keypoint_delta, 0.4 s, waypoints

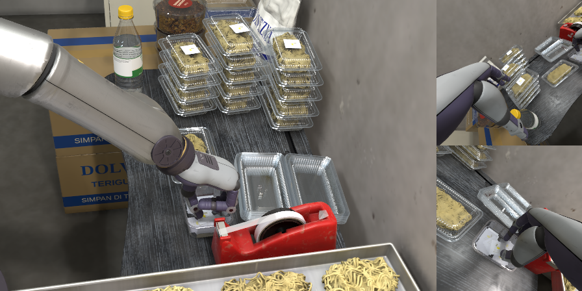R 28 696 671, 0 100 -1, 97 0 23, 4, tips 16 33 137, 24 69 138, 5 36 99, -11 31 88. L -163 433 1033, 0 100 0, -100 0 -5, 106, tips 17 12 136, 28 -115 137, 6 -116 138, -18 -116 134. Camera 733, 4 63 77, 100 -6 0

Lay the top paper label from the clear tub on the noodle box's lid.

R498510499493500498502500500t500500500i500500500m500500500r500500500 L500500500
